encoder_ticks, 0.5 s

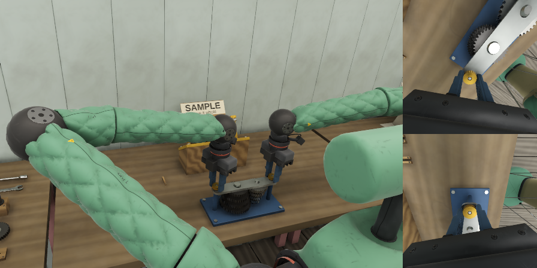R joints 118 43 -107 129 -73 79 -22, 561 -99 113, 0 0 -100, -97 -24 0, 29. L joints 122 43 -111 130 109 -77 15, 560 110 115, 0 0 -100, -91 -42 0, 28. Torso joints 487. Base. Camera -244 484 768, 83 -32 -47, -33 -94 6
3393,2534,832,3520,1220,2950,1803,29,3439,2538,783,3525,3284,1174,2218,28,487,0,0,2048

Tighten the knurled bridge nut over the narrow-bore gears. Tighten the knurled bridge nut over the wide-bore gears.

3451,2519,768,3521,1242,2906,2455,0,3378,2553,851,3525,3264,1126,1538,0,486,0,0,2048
